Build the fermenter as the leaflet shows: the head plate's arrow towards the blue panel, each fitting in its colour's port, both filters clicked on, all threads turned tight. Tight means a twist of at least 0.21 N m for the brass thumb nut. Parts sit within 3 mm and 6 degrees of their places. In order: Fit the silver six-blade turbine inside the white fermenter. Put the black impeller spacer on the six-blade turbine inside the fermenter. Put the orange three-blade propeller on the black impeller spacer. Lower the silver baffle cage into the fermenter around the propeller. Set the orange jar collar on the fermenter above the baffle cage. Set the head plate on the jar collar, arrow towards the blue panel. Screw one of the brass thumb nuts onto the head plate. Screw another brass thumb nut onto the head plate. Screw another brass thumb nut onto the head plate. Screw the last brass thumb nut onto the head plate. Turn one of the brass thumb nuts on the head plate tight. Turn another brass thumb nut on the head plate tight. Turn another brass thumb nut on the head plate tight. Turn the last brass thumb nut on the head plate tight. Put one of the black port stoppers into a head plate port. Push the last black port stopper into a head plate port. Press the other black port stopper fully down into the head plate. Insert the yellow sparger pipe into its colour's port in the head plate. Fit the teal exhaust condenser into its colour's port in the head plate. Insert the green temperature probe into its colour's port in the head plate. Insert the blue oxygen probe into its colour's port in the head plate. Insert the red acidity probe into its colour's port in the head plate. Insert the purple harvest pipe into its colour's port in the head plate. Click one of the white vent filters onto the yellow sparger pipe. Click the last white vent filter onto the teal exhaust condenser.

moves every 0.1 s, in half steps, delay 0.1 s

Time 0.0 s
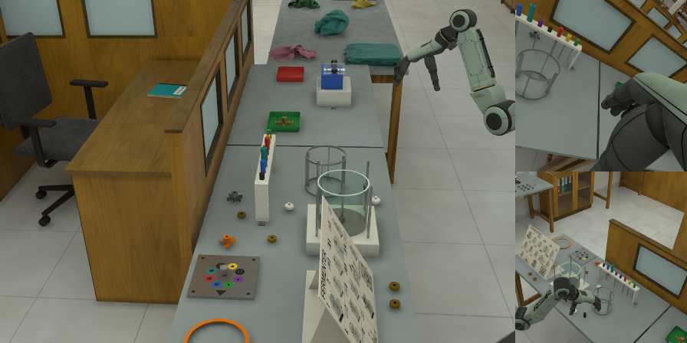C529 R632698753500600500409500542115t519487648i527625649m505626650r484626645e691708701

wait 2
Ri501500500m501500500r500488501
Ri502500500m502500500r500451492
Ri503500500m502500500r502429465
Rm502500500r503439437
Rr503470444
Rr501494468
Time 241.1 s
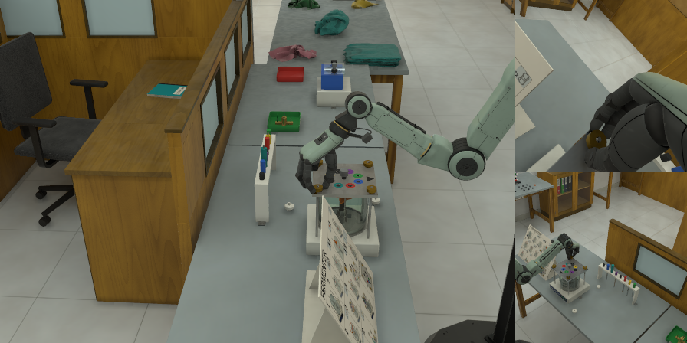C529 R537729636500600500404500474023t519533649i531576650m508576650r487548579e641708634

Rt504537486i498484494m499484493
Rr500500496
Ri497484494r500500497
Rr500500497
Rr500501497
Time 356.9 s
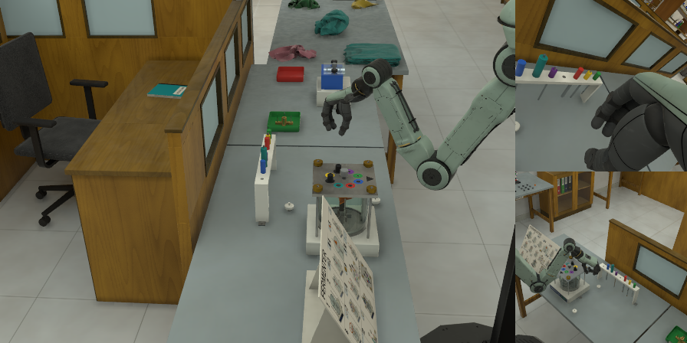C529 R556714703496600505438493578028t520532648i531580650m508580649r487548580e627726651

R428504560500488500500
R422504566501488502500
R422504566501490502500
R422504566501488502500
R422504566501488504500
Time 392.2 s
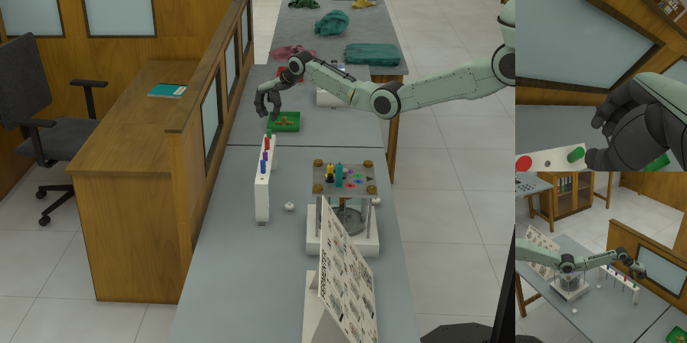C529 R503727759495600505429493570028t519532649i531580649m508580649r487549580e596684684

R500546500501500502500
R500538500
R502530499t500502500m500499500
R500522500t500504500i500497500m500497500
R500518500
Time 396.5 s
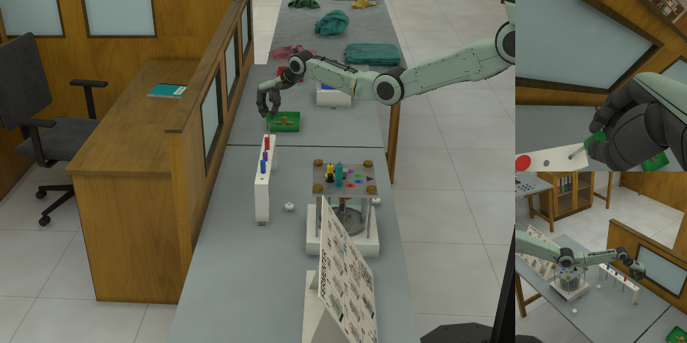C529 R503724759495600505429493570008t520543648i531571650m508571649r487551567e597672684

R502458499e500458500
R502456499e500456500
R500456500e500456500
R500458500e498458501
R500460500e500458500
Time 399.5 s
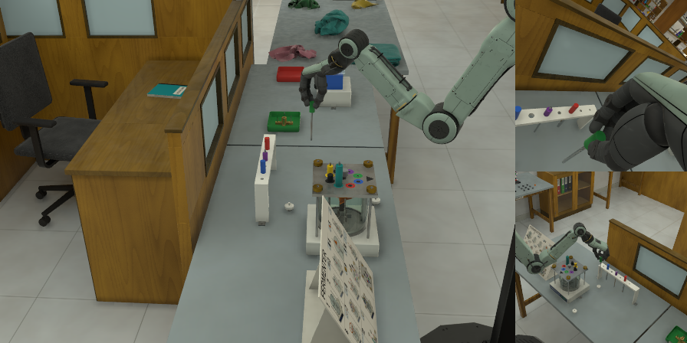C529 R540692703494600506436492577008t520543648i531571650m508571649r487551567e627687648

R559486409499504498500
R559484409499504498500
R559484409497504497500
R560486408497504497500
R560490408499504498500
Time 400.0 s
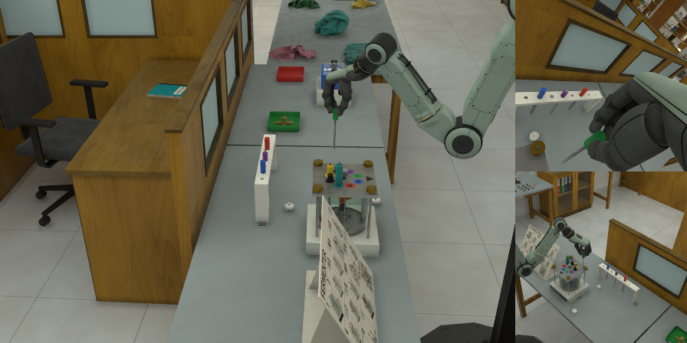C529 R556688678495600506439492579008t520543648i531571650m508571649r487551567e639692636

R559492409499504498500
R556500412497504497500
R551512421497504497500
R533528450
R514536477
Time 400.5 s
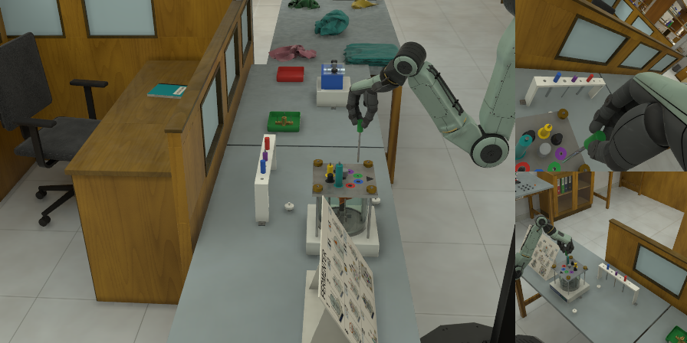C529 R571688655495600506443492581008t520543648i531571650m508571649r487551567e652695628

R505524493
hold
Rt500510497i499494498
hold
R500500500
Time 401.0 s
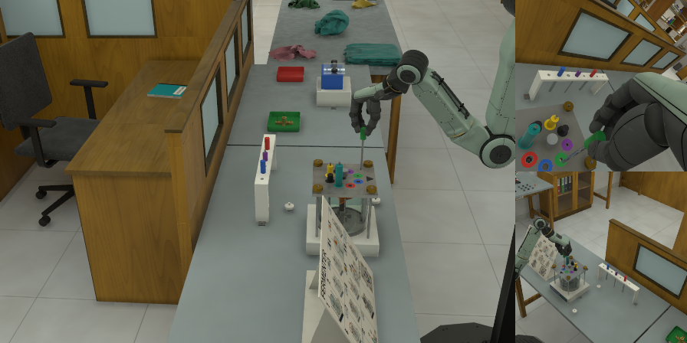C529 R572692654496600505442493582008t519543648i531571650m508571649r487551567e658696628

R497506505
R492512512498500501500
R492516515
R495516512498500501500
R497518505
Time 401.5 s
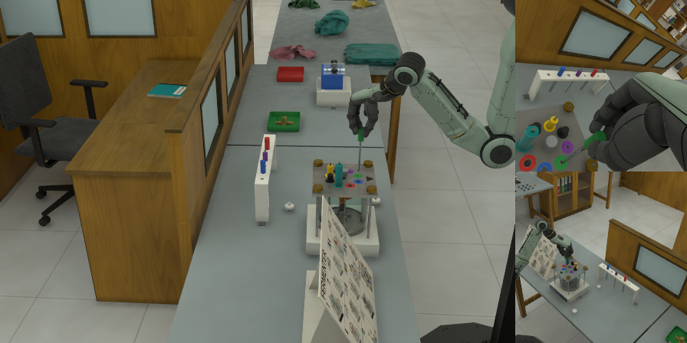C529 R571695656496600504442494582008t519543648i531571650m508571649r487551567e659696628

R498516501
R500508500
hold
hold
R501508502
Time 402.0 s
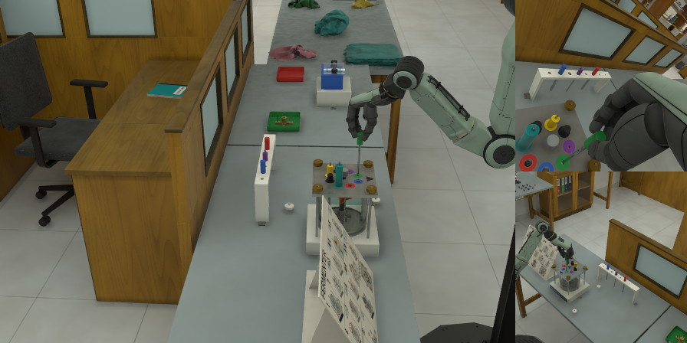C529 R570698657496600504442494582008t519543648i531571650m508571649r487551567e661696628

R501514502
R501516502
R500514500
R503512503
R505510506
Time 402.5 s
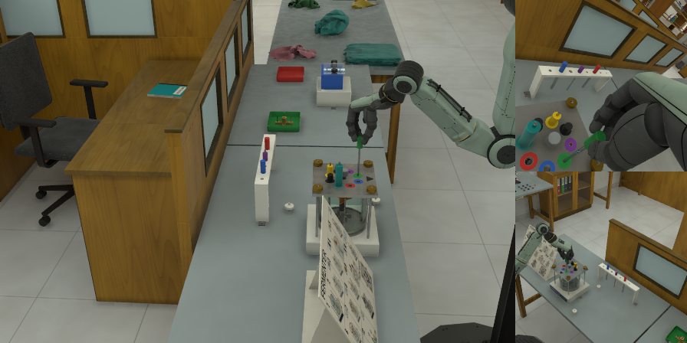C529 R571701657495600504442494582008t519543648i531571650m508571649r487551567e664696628

hold
hold
hold
R500530500
R500560500
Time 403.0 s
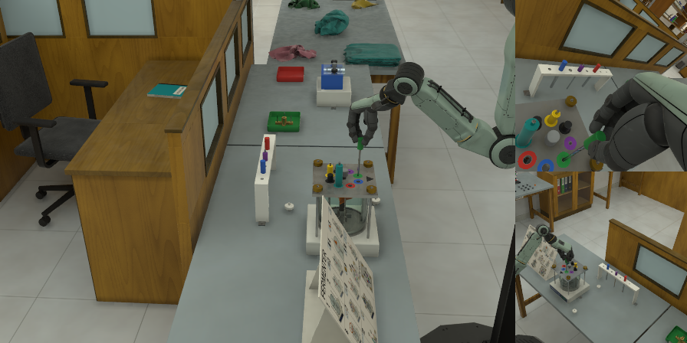C529 R571703658495600504442494582008t519543648i531571650m508571649r487551567e665696628

R501572502
R501568502
R502558499
R500546500
R500536500
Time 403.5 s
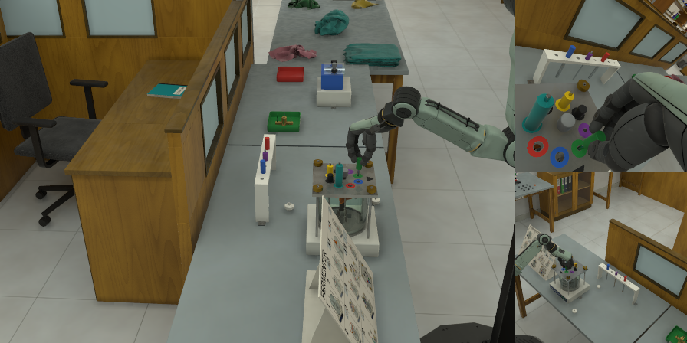C529 R571721658496600504442494582008t519543648i531571649m508571649r487551567e674696627

R500530500
R497520497
R496510495t500508498i499496499m500497499
Rt500503499i500499500m500499500
R499506498t500499500i500501500m500501500
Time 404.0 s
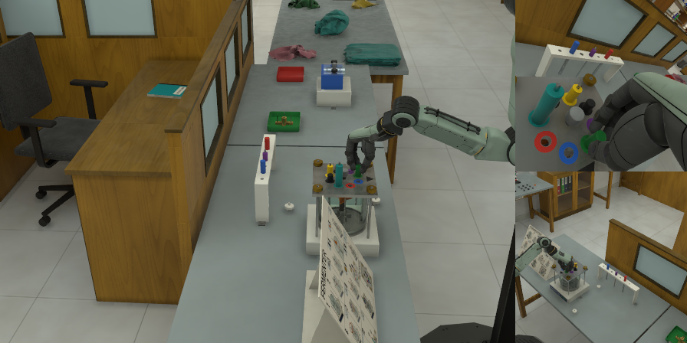C529 R571726657495600504442494582008t519543648i531571650m508571649r487551567e676695627

Rm500501500
Rt500499500i500501500m500502500
Ri500501500
Rt500497500i500503500m500503500
Rt501497500i500503500
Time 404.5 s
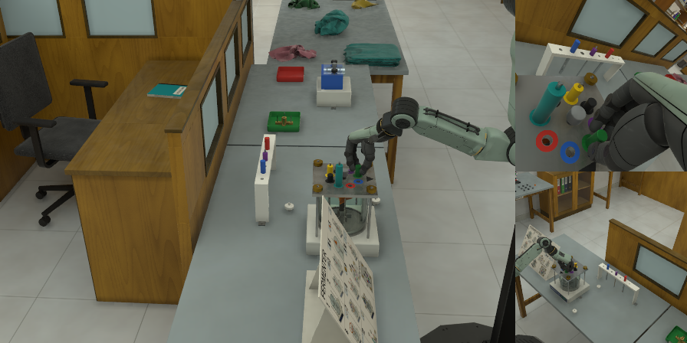C529 R571726657495600504442494582013t519541648i531573650m508573650r487551567e677696627

hold
Rt500498500r500498504
R500498500r500497507
R500492500m500501500r500498509
R500484500t500499500r500499507
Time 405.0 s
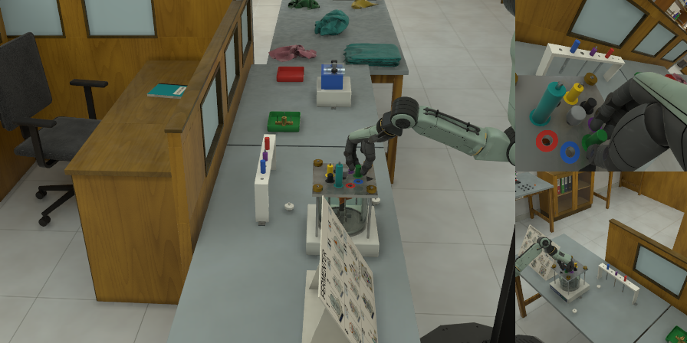C529 R571726657495600504442494582018t519538648i531576650m508575649r487549572e677696627

R500476500r500500505
R500474500r500500503
R500484500
Rr500500501
hold
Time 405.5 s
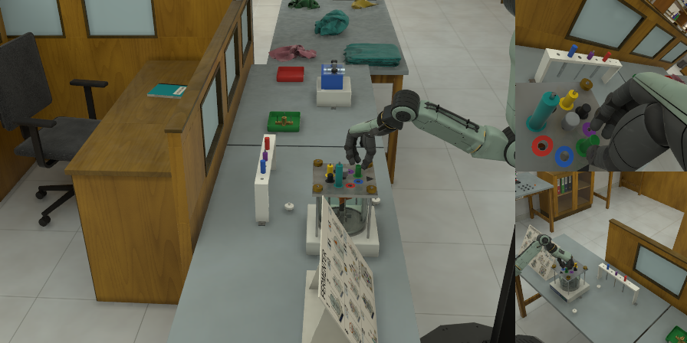C529 R571721657495600504442494582019t519537648i531576650m508576649r487548579e675696627

hold
R487480509500496500500t500495500i500504500m501504500
R472464519500492500500
R449468536500488500500
R427484550502484499500
R414492554503482500500
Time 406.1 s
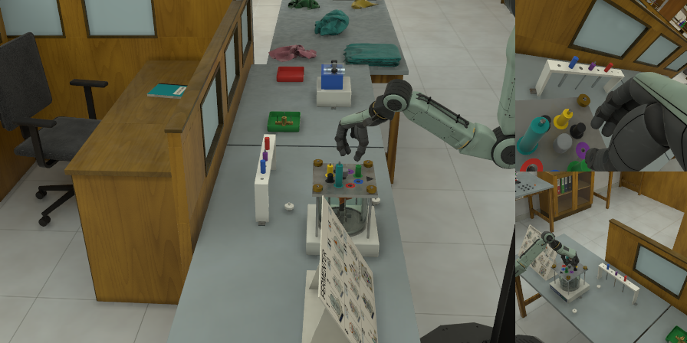C529 R562715663495600504437494577028t519532648i531580650m509580650r487548579e667696627

R411496554501482502500
R412498551501482502500
R409498548501482502500
R406498545501482502500
R406500545501482502500
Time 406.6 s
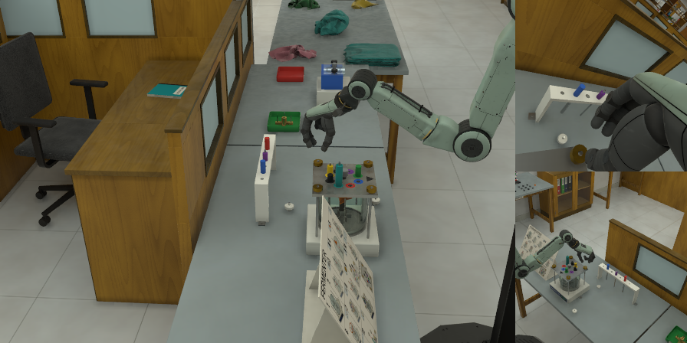C529 R538715676495600504424494565028t519532648i531580650m509580650r487548580e644694634

R408500543500484503500
R406500542500484503500
R406502542501482502500
R408506541501482502500
R412512539501482502500
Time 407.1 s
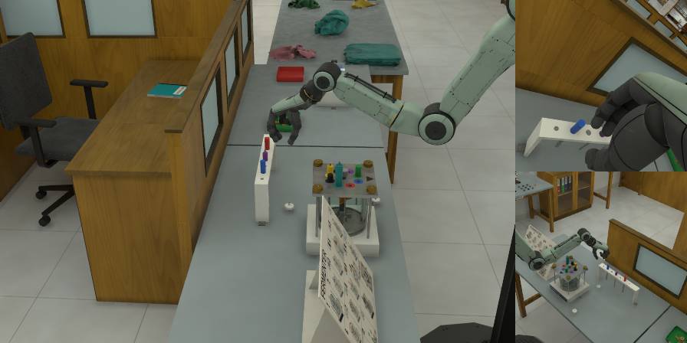C529 R512715688495600503414494551028t519532648i531580650m509580650r487548580e622685644

R420520536501484504500
R446530523501490504500
R477538510501494502500
R494526500
hold
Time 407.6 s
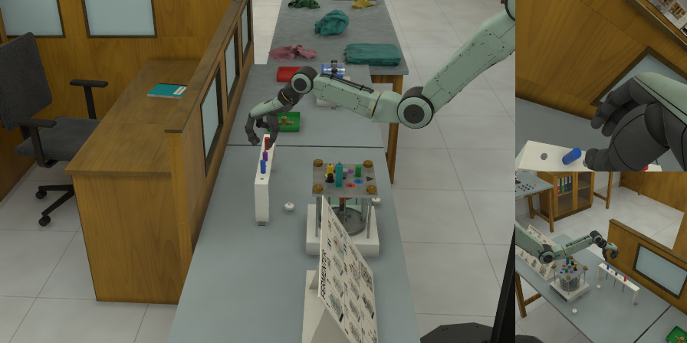C529 R497722695495600503409494542028t519532648i531580650m509580650r487548580e608676652

hold
R502502499
hold
R500502500
R500514500
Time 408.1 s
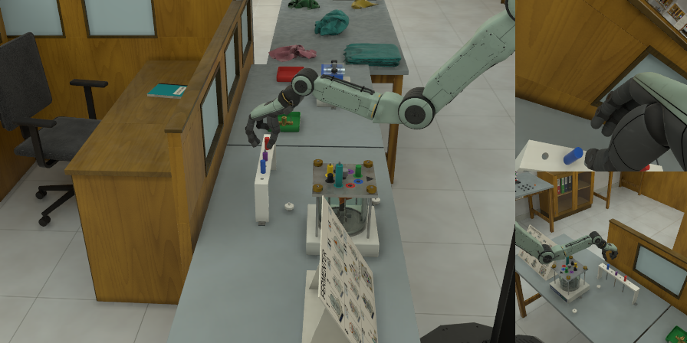C529 R497722695494600503409493542028t519532648i531580650m509580650r487548580e609676651

R500538500
R502552499498500501500
R502552499
R501544502
R501534502
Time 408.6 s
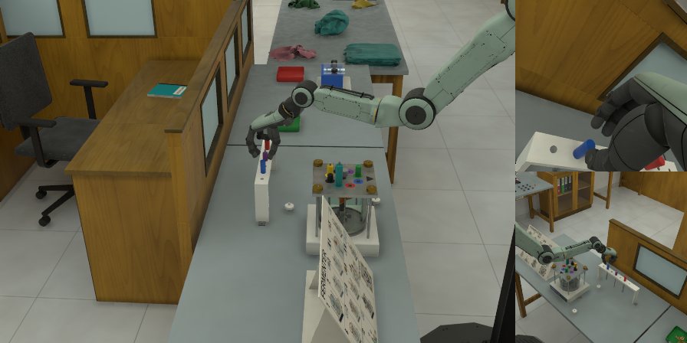C529 R497733695493600502409493542028t519532648i531580650m509580650r487548580e610677651

R500526500t501503500i500497500m500497500
R500520497t501502500i500499500m499499500
R500512497t501506499i499497499m499497499r500500498
R500506500t500501500i500499500m500499500r500500501
Rt500501500i500499500m500499500r500500501
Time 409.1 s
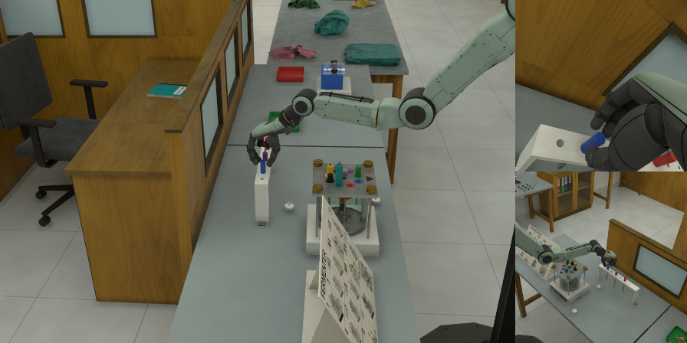C529 R497739695493600502410493542022t520536648i530577649m508578649r487549579e609676651

Rt500505499i500497500m500498500r500500498
R500498500t500500501i500499501m500498501r500499500
Rt500502501i500496501m500496501r500500501
Rt500501501i500496500m500496500r500500502
Rt500504500i500493499m500494499
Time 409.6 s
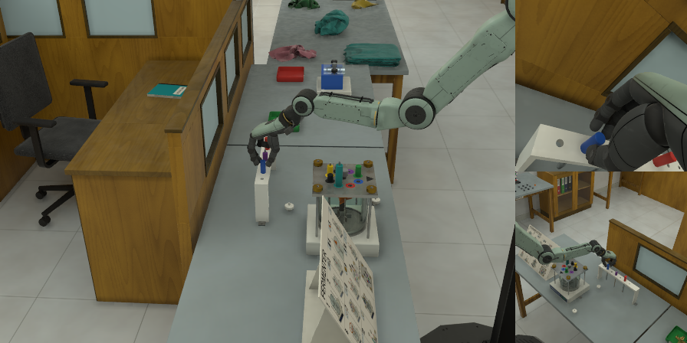C529 R497739695493600502410493542018t520538649i531575651m508574650r487548580e609676652

Rt500505500i500493500m500494500
Rt500505500i500495500
Rt500502500i500500499m500500499
Rt500507497i499499498m500498498r500500498
Rt501512496i499497498m500496497r500500496
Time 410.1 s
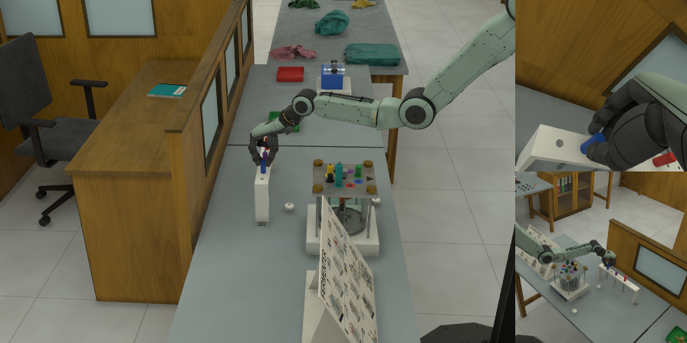C529 R497739695493600502410493542010t520540649i531569650m508570650r487548580e609676652

Rt501512496i499495499m500494498
Ri499494498r500500496
Rm499493497r500500497
Rr500500497
Rr500500497
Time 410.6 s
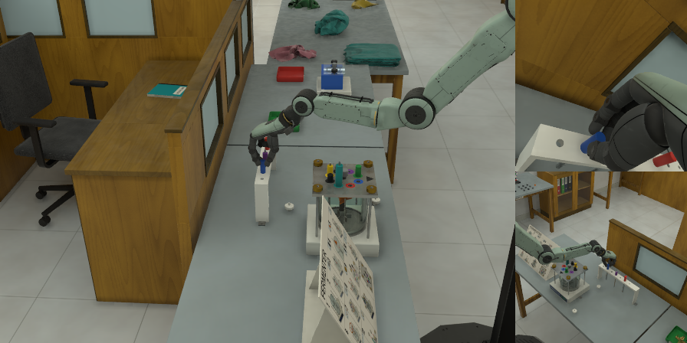C529 R497739695493600502410493542008t520542648i531569649m508570650r487548574e609676652

hold
R500484500m500495498r500501497
R500456500
R500426500r500501497
R502408499
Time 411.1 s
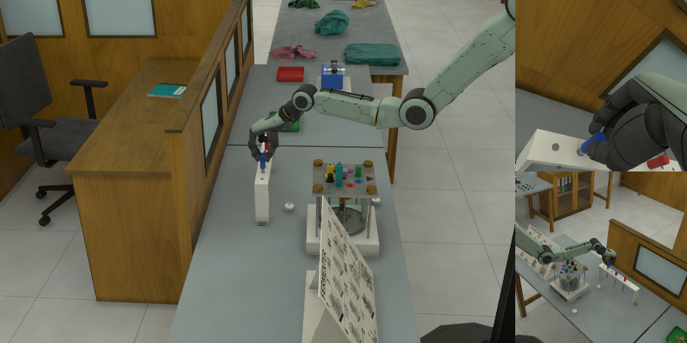C529 R497733695493600502410493542008t520542648i531569649m508570649r487549570e610677651

R500398500r500501498
R500396500
R500394500500496500500
R500394500500490500500r500502499
R500394500499486498500
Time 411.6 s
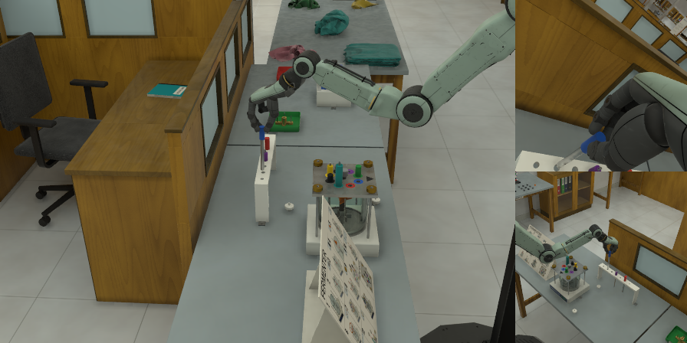C529 R497705695492600503409492540008t520542648i531569649m508570649r487550568e608675652

R500394500500484497500
R503394497499482498500
R511396491499482498500
R526408478500484500500
R543428458500484500500
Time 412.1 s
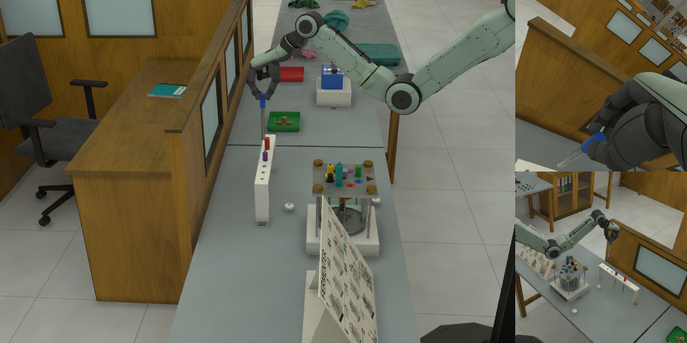C529 R499677693493600502404492525008t520542648i531569649m508570649r487552567e601668658

R558458442499482498500
R570490434499482498500
R577512433499482498500
R581518437499484498500
R585518442497484497500
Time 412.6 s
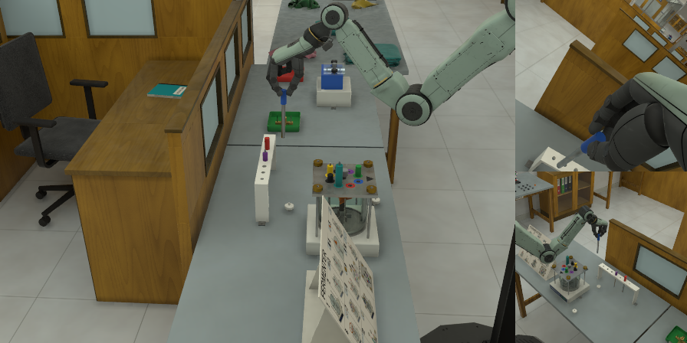C529 R517671677492600501401491510008t520542648i531569649m508570649r487552567e608675654

R586516443497482497500
R587514445499482498500
R590514448500482497500
R590514448499482496500
R590514448497484497500
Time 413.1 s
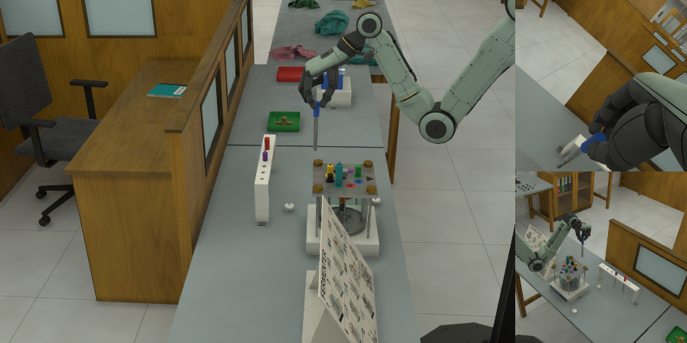C529 R541675663492600500401492494008t520542648i531569649m508570649r487552567e624686647

R590516451499484498500
R591518452499482498500
R588522452497482497500
R582530455497484497500
R562538465499488498500
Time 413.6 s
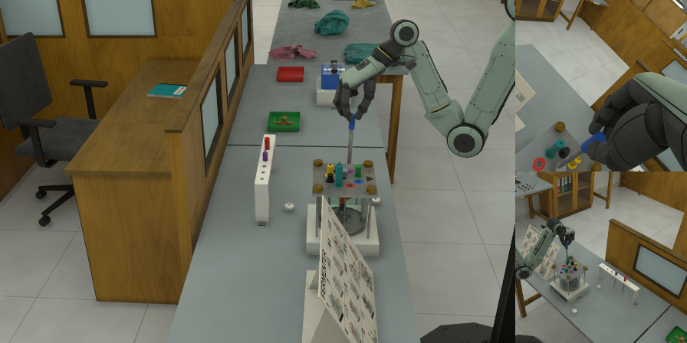C529 R565680649492600499403492479008t520542648i531569649m508570649r487552567e642693639

R534544481499492498500
R510536494
R502518499
hold
hold
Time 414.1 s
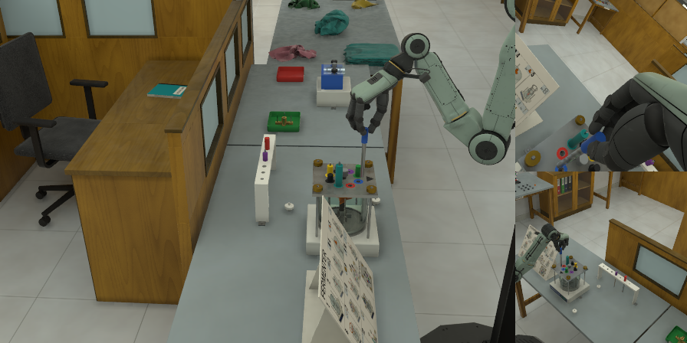C529 R572688646493600498404492474008t520542648i531569649m508570649r487552567e656696632

hold
R495504507
R492508515499500498500
R490512516
R491512514
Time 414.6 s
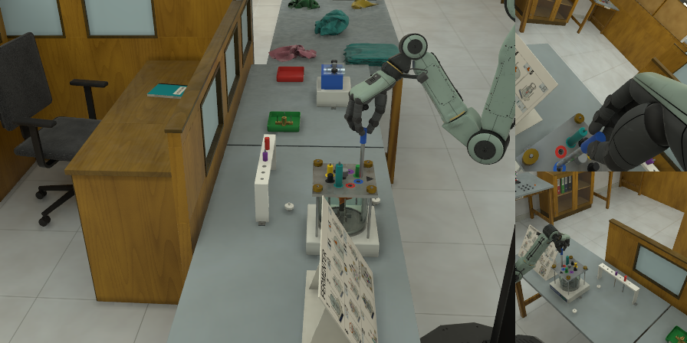C529 R571689648494600497404493474008t520542648i531569649m508570649r487552567e655696633

R495514510
R498514504
hold
hold
R500500500
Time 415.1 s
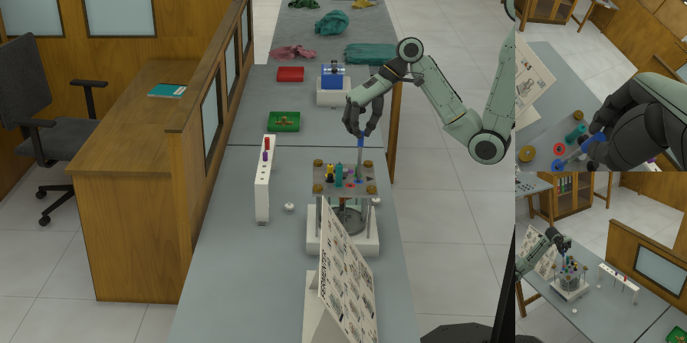C529 R570692649494600497404493474008t520542648i531569649m508570649r487552567e656696633

hold
hold
R502508499t500511497i499495499m500494497
R502514499
R502516499
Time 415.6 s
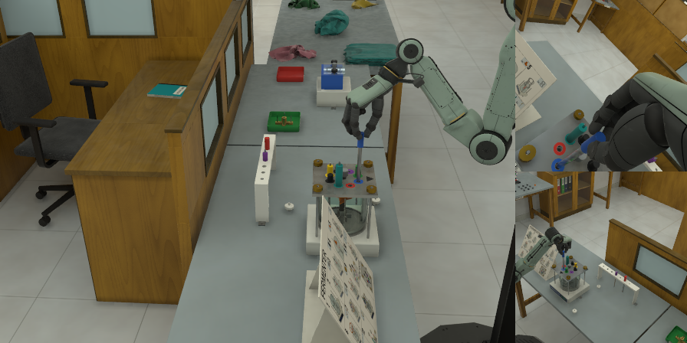C529 R570694649494600497404493474008t520542648i531569650m508570649r487552567e657696632

R500516500
R503518497
R506518495499500498500
R505514496
hold
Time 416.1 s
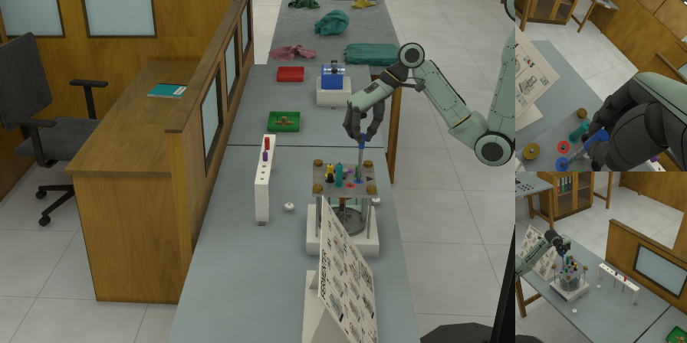C529 R571696648493600497404493474008t520542648i531569650m508569648r487552567e660696631

R500508500
hold
R498506501
R497500503
R495492504
R495484504
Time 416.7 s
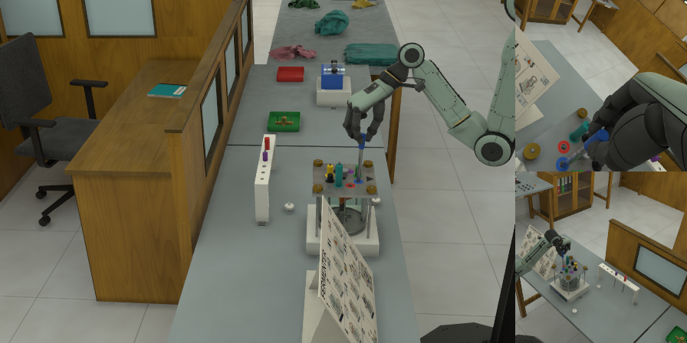C529 R570696649494600497404493474008t520542648i531569650m508569649r487552567e660696631

R497480503
R497492503
R498504501
hold
hold
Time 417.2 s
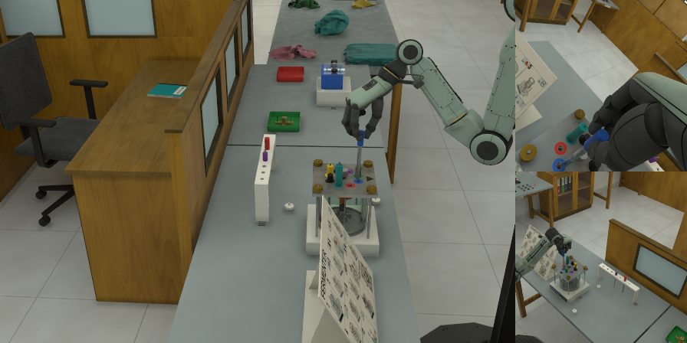C529 R570694649494600496404493474008t520542648i531569650m508569649r487552567e657696632

R500500500
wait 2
R501500502496500498500
R501502502493500498500
R501502502496500498500
Ri498494498m500495499
hold
